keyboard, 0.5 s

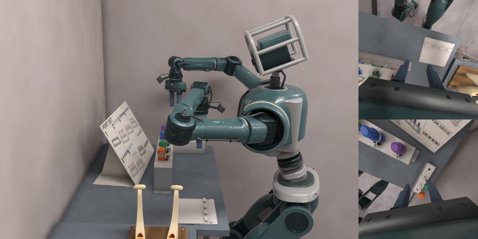R -9 500 1861, 1 100 -1, -63 1 77, 42. L 87 530 1422, 1 100 0, -1 0 -100, 45. Base. Camera 1525, 1 29 96, 100 -2 0

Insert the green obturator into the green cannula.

R> d26 f31 w48
